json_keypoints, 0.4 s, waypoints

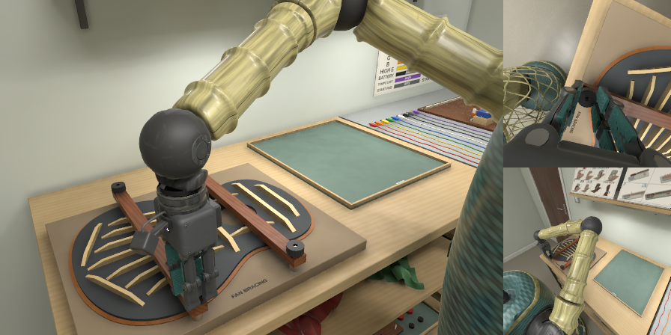R 445 330 90, 0 0 -100, 100 -9 0, 27. Base. Camera 63 554 501, 66 -60 -45, -68 -73 -2
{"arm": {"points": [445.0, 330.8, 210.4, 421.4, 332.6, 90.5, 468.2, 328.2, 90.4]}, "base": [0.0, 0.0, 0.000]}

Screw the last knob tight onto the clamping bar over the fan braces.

{"arm": {"points": [444.3, 331.4, 210.8, 439.3, 339.0, 90.7, 450.4, 322.4, 90.9]}, "base": [0.3, 0.2, -0.001]}
